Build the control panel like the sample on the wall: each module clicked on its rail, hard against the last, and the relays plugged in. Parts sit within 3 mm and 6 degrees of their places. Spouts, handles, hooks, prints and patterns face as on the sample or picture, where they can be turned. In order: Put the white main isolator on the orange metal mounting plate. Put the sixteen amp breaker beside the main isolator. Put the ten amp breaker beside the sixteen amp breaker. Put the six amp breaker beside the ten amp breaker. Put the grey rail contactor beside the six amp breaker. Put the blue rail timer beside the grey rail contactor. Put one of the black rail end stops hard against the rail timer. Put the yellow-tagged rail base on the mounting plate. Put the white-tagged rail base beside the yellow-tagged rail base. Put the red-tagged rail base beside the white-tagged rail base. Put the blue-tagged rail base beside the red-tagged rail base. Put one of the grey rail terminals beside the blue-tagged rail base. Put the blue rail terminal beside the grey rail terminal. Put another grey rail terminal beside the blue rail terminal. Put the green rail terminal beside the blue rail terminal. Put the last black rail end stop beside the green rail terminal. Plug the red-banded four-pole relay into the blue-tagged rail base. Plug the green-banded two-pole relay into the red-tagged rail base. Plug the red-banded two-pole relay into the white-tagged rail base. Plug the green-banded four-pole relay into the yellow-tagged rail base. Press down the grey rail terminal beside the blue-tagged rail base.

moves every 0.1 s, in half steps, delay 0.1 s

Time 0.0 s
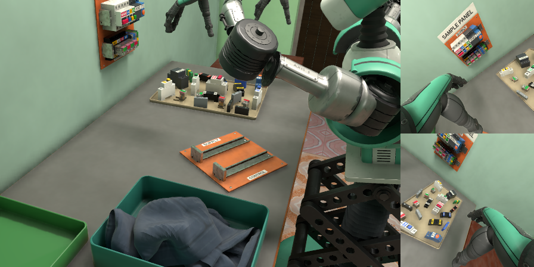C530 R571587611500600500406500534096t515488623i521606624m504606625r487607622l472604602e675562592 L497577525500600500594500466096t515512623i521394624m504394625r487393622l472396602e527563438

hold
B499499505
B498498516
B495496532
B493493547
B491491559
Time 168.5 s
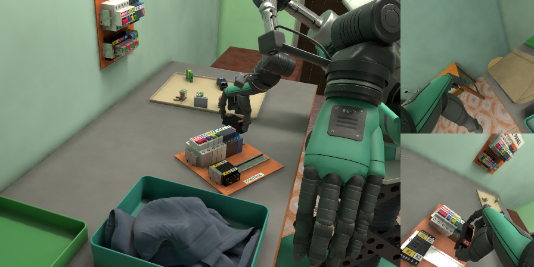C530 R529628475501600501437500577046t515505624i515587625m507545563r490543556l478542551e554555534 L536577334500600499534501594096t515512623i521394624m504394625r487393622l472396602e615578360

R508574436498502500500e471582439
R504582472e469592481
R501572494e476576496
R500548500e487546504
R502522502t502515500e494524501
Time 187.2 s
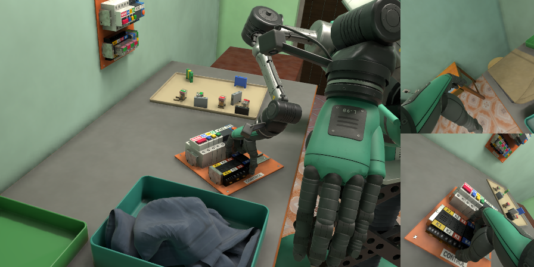C530 R534651469500600499437501578047t514504624i515586625m507544566r490542558l478541553e548575528 L536576334500600500534501594096t515512623i521394624m504394625r487393622l472396602e614578360

R500494500t501509500m500500499
R500490500r499500499
R502490500
hold
R500504500
R500510500
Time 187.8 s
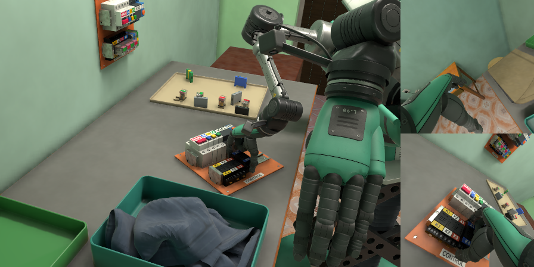C530 R534650469500600499437501578046t514504624i515586625m507544565r489542558l478541553e548574528 L536576334500600500534500594096t515512623i521394624m504394625r487393622l472396602e614578360

R500512500
R500510500
R500506500
R500504500
hold
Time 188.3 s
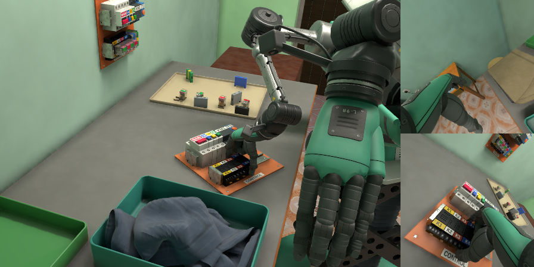C530 R534653469500600499437501578046t514504624i515586625m507544565r489542558l478541553e548575528 L536576334500600500534501594096t515512623i521394624m504394625r487393622l472396602e614578360

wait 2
Rt500504500i500496500
Rt500499500i500499500
R500498500i500501500
Rt500499500i500502500
Rt500498500i500502500
Rt500497500i500503500
Rt500496500i500503500
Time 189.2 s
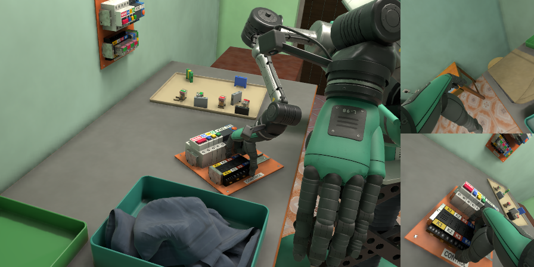C530 R534653469500600499437501578053t514500624i515590625m507544565r489542558l478541553e548575528 L536576334500600500534500594096t515512623i521394624m504394625r487393622l472396602e614578360

Rt500499500i500504500m500499504r500500502l500500502
Rm500500506l500500503
Rt501502500m500500506r500499506l500500503
R502494500t501501500m500500505l500500503
R502484500r500499504
R502474500m500500502r500499503
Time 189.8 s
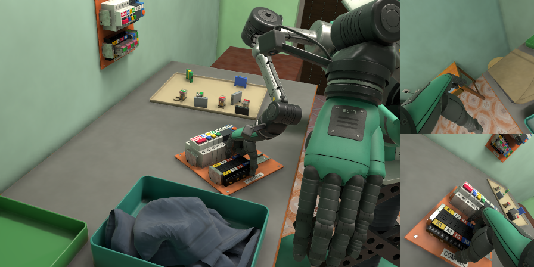C530 R534651469500600499437501578053t515500624i515593625m507543573r490541564l478541557e548575528 L536577334500600500534500594096t515512623i521394624m504394625r487393622l472396602e614578360

R504470501m500500501r500500502l501500501
R504476503502502500500e504484501
Re505486497
Rm500500501l500499501
hold
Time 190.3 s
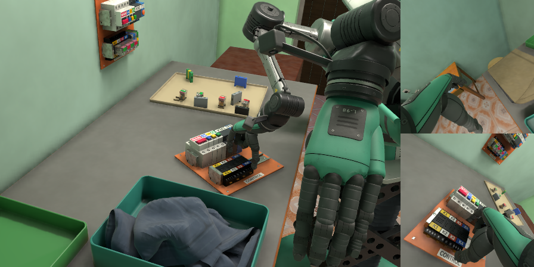C530 R534647469500600500438500578053t515500624i515593625m507543574r490541566l478540558e549571529 L536576334500600500534501594096t515512623i521394624m504394625r487393622l472396602e615578360

R500500500
hold
Rl501500501
R500500500t500506500i500494500l501499501
R500502500
R500504498t500506500
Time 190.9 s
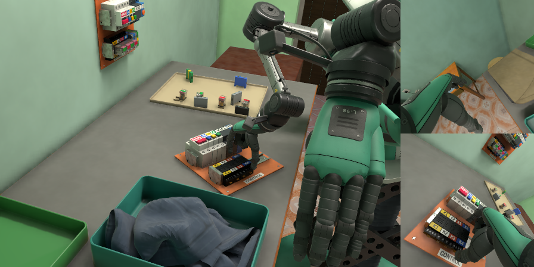C530 R534647469500600500438500578047t515504624i515589625m507543574r490541566l479539560e548572528 L536576334500600500534500594096t515512623i521394624m504394625r487393622l472396602e615578360

R500504500t500505500i500495500
Rt500505500i500494500
Rt500505500
R502502500t500504500i500495500
R500508500t500504500i500495500
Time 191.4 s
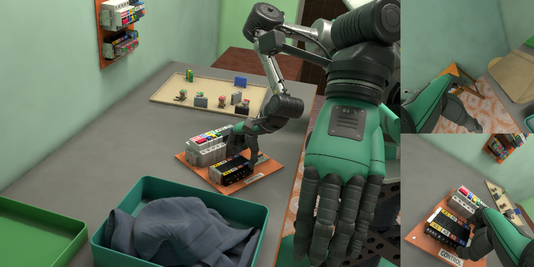C530 R534648469500600500438500578036t515511624i515581625m507543574r490541566l479539560e548572528 L536576334500600500534500594096t515512623i521394624m504394625r487393622l472396602e615578360

R500512500t500503500i500495500
R502516500498500498500t500504500i501500500
R502524500i501500500
R502530500t501504500
R500534500t501505500
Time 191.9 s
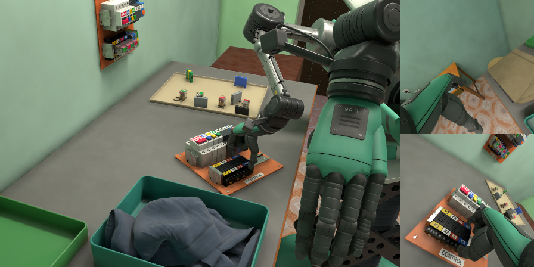C530 R534648469500600499438501578035t514513624i514582625m507543574r490541566l479539560e548573528 L537576334500600499534501594096t515512623i521394624m504394625r487393622l472396602e615578360

Ri501499501
Ri501499501
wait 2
R500520502
R500512502t501502501i501497501
R500506502t501506500i501493500m500500498r500500499l500500499
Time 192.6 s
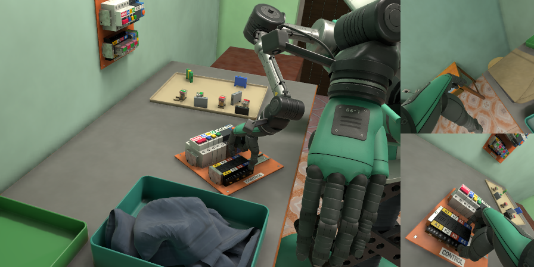C530 R534649469500600499438501578034t514514624i514583625m507543574r490541566l479539560e548573528 L537576334500600500534501594096t515512623i521394624m504394625r487393622l472396602e615578360

R500500502t501509500i501490500m500500497r500500497l501500497
R500500502t501508500i501492500
R500498500500500500500t501507500i501493500m500500497r500500497
Ri501494500m500500497r500500497l501500497
R500498500t501506499m500500497
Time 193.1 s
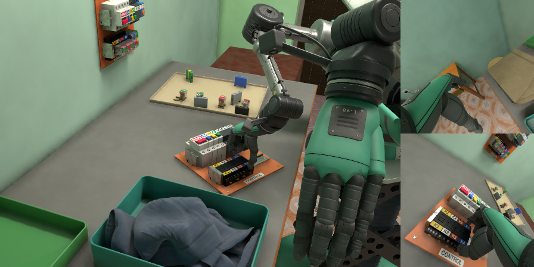C530 R534648469501600500438501578033t515514625i515581625m507544571r490540563l479539557e548573528 L536576334500600500534501594096t515512623i521394624m504394625r487393622l472396602e614578360

R500496500m500500497r500500497l500501498
R500494500i501495499m500500497r500501498
R500494500t500505500l500501499
Rt500506500i500495500
R500498500
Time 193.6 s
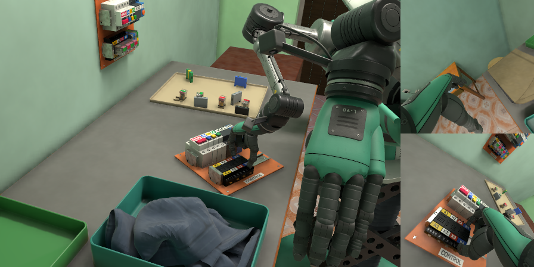C530 R534647469501600500438501578029t515516624i515578625m507544566r490541560l479540554e548573529 L536576334500600500534501594096t515512623i521394624m504394625r487393622l472396602e614578360

Rr500501500
Rt500506499i500495499
Ri500494499m500500501
hold
Ri501495500
hold
R500502502
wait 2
Rt500504500i500497500
R500498500t500501500i500499500
R502486500t500499500i500501500
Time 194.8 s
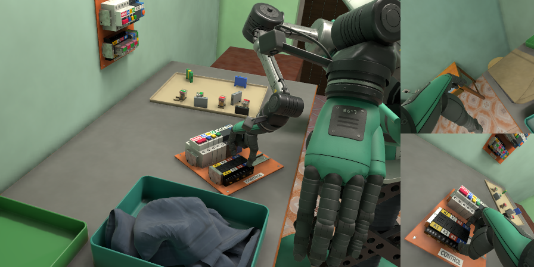C530 R534647469501600500438501578028t515518624i515577626m507544567r490542559l479540554e548572529 L536576334500600500534500594096t515512623i521394624m504394625r487393622l472396602e615578360

R500472500i500501500
R498448502500498500500t500495500i500504500m500500501r500500501l500500501
R494428509500496500500t500490500i500509500m500500504r500500502l500499502e514446516 Le500502500
R479422533500482500500m500500505l501498503e521426546
R460428559502468500500m500500505r500500502l501498503e519438582
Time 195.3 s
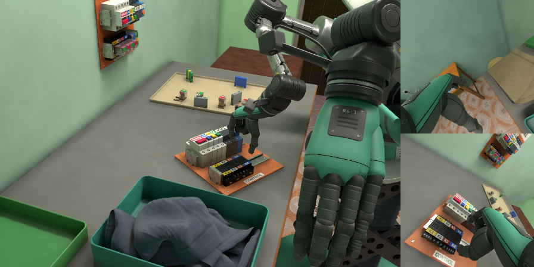C530 R532632472501600499433501574039t515510624i515584626m507543571r490542561l479539555e551562534 L536577334500600500534500594096t515512623i521394624m504394625r487393622l472396602e614578360

R448452585502456500500r500500502e516468618
R446474601500448500500m500500502r500500502l500500502e522488641
R456492611500442500500r500500502e532514657
R468498614500442500500r500500502
R480500616500444500500l500501501
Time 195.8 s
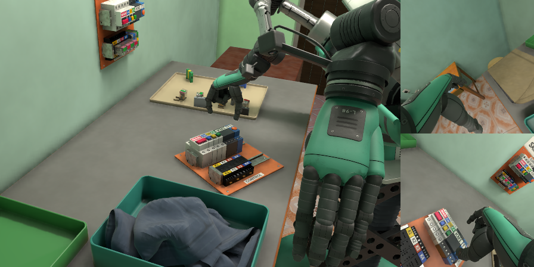C530 R520625499501600499406501534042t515507624i515586626m507543574r490541564l479538558e559561573 L536576334500600500534500594096t515512623i521394624m504394625r487393622l472396602e614578360

R489498620502444500500r500499501
R501498622502444500500r500499501l500501501
R509500621500446500500
R519500621500448500500
R528500620500450500500
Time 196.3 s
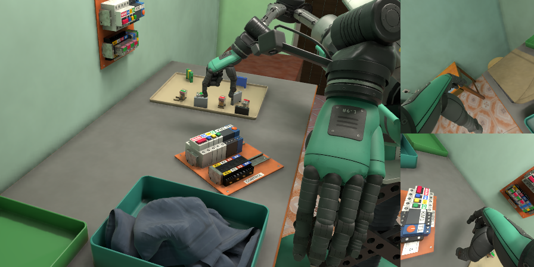C530 R521625531500600500401500484042t515507624i515586626m507543574r490540566l479539559e590579608 L536576334500600500534500594096t515512623i521394624m504394625r487393622l472396602e614578360

R536498617500452500500
R542500616502454500500e630582523
R547504613502456498500e611580505
R550510609500456498500
R553522603500458498500
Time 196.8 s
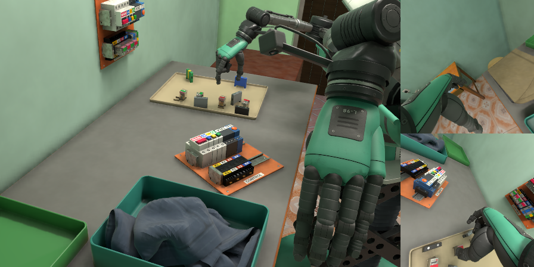C530 R532626561499600499417499444042t515507624i515586626m507543574r490540566l479539559e623601614 L536576334500600500534500594096t515512623i521394624m504394625r487393622l472396602e614578360

R552538595502464498500
R538556567502476498500
R521566536500486498500e528520488
R508558513e515514492
R501540504e507510495
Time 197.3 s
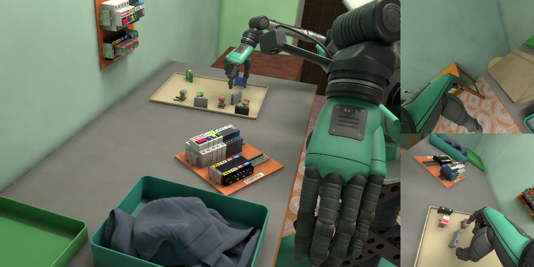C530 R541640576500600498429499429042t515507624i515586626m507543574r490540566l479539559e636609610 L536577334500600500534500594096t515512623i521394624m504394625r487393622l472396602e614578360

R500520500e502502498
Re500498500
hold
hold
hold
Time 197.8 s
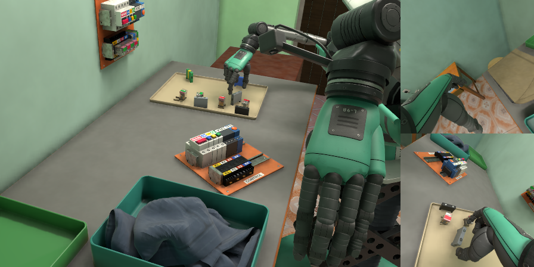C530 R541643576500600499429499429042t515507624i515586626m507543574r490540566l479539559e636609610 L536576334500600500534500594096t515512623i521394624m504394625r487393622l472396602e614578360

hold
R500512500t500503500i500498500
R500526500502502500500t500505500i500496500
R500530500i500496500
R500526500t500504500i500496500
Rt500504500i500495500
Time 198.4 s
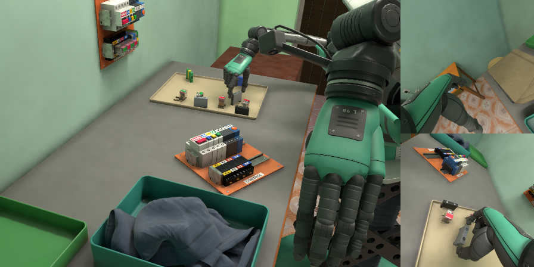C530 R541648576500600500429500430036t515512624i515582626m507543574r490540566l479539559e637608610 L536576334500600500534501594096t515512623i521394624m504394625r487393622l472396602e614578360

R500504500i500495500
Rt500503500i500495500
Rt500504500i500495500
Ri500495500
Rt500505499i500494499
Rt501517497i502483496m500500498r500500498l500500498
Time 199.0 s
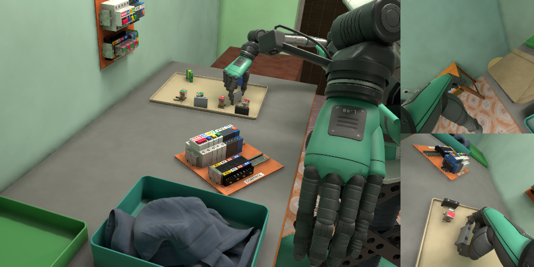C530 R541649576500600500429500430029t515515624i515575626m507543574r490540566l479539559e637608610 L536576334500600500534501594096t515512623i521394624m504394625r487393622l472396602e614578360

Rt503529493i504472492m500500497r500500497l501500497
R502492500t503532492i504470491m500500497
R500478500t503533491i504469490m500500497r500500497l501501497
R500456500m500500497r500500497e492506501
R500434498m500500497l500500498
R501422478500492500500m500500497r500500497l500500498
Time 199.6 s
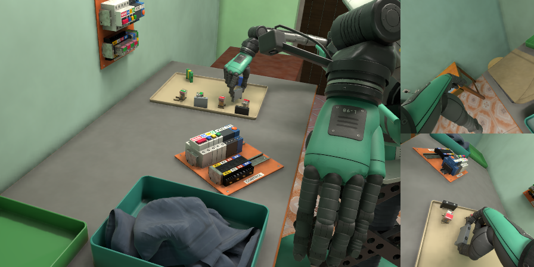C530 R541643576500600500429500430027t515517624i517574625m507544569r490540561l479540555e636609610 L536577334500600500534500594096t515512623i521394624m504394625r487393622l472396602e614578360

R501418445500478500500
R499434415500464498500m500500497r500501497l500501498
R499462392500456498500e423460516
R498484382500452500500t504532491m500500497l500501498
R499496380500450500500m500501498r499501499
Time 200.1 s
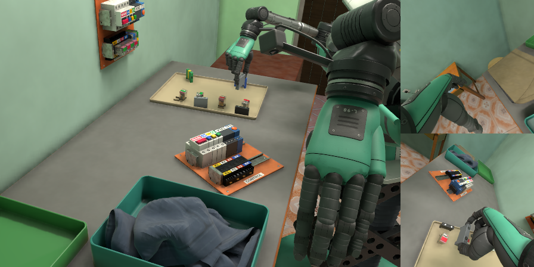C530 R540626556500600500451500413027t515517624i517574625m507544565r491541557l479541552e619598614 L536576334500600499534501594096t515512623i521394624m504394625r487393622l472396602e614578360

R501502377498448500500
R501500377498450500500
R499502378498450500500t505532491m500501499r500501499l500501499
R499502378498450500500
R499500376498450502500e385432435
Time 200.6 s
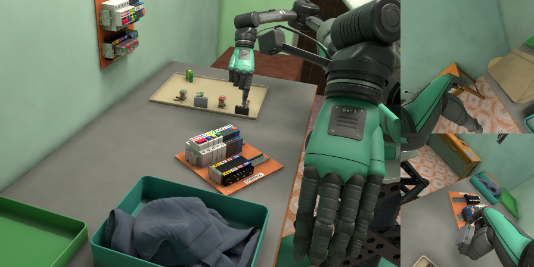C530 R540626523500600501497501400027t515517624i517574625m507545563r490542556l478542551e589578607 L536576334500600499534501594096t515512623i521394624m504394625r487393622l472396602e614578360

R499500376498450502500e386442417
R497502378498450500500e389462406
R497502376496450499500e397476395
R499512380496450501500e409488386
R500528385498452502500
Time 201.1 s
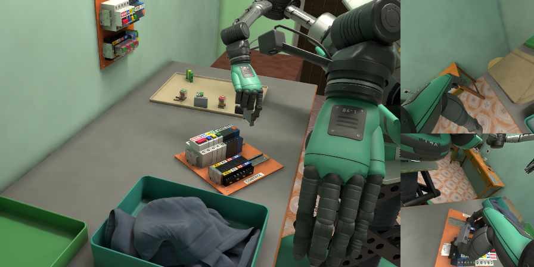C530 R540626490500600501542501409028t516517624i517574625m507545563r490543556l478542551e561567581 L536576334500600499534501594096t515512623i521394624m504394625r487393622l472396602e614578360

R498548409498464502500
R499566445498480502500
R497566479498490502500e482530475
R499552496e490520486
R500530500498500500500
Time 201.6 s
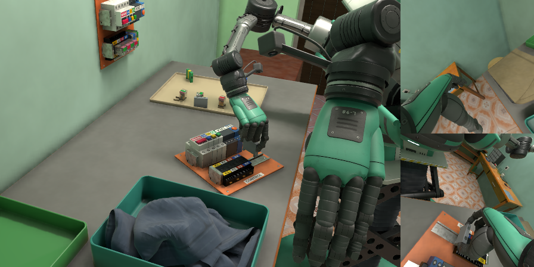C530 R539640473499600500563501422028t516517624i517574625m507545563r490543556l478542551e551574565 L536576334500600500534501594096t515512623i521394624m504394625r487393622l472396602e614578360

R500514500
hold
hold
hold
hold
R496502497498502502500
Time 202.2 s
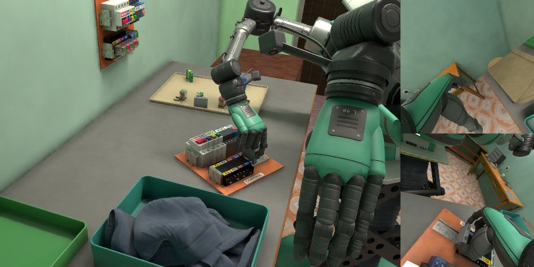C530 R539644473499600500562500422028t516517624i517574625m507545563r490543556l478542551e550575565 L536576334500600500534501594096t515512623i521394624m504394625r487393622l472396602e614578360

R491504494497504504500
R491506494497504504500
R495508495498504502500t505532491
R496512497
R496514497
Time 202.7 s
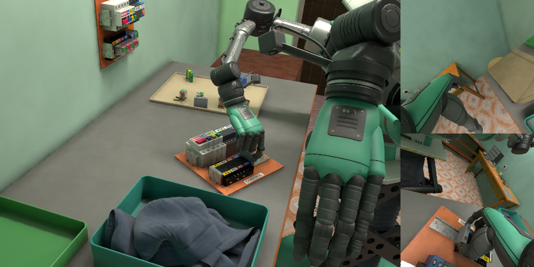C530 R537646472497600498560500420028t518517624i517574625m507545563r490543556l478542551e550577565 L536576334500600500534500594096t515512623i521394624m504394625r487393622l472396602e614578360

R498516498
R500516500
R498518500
R498522500
R498530500e498506498
